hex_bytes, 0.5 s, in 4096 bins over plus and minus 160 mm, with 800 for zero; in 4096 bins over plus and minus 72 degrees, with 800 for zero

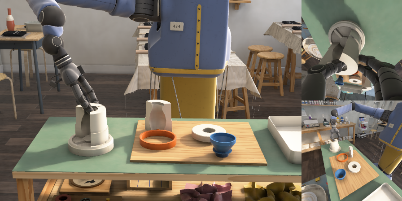R -216 526 1489, 48 87 -11, 3 11 99, 29, tips 0 -25 176, 15 27 178, -15 24 178. Camera 664, 0 32 95, 100 -1 0

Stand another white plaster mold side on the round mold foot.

7F67FB7E4800800801C438006BD87180092F85780090A849
